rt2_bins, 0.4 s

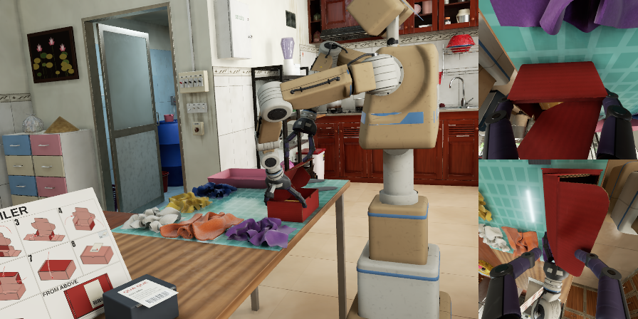R 371 -7 1027, 24 34 -91, -97 1 -25, 53, tips 0 -35 146, 0 35 147. L 390 87 863, -1 -53 -85, 100 -1 0, 126, tips 0 72 146, 0 -74 145. Base. Camera -151 1516 1287, 44 -88 -16, -90 -44 -7

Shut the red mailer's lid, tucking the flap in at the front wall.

0 113 128 106 128 115 128 145 128 128 128 128 128 128 128 128 128 128 128 128 23 128 128 128 128 128 128 128 128 128
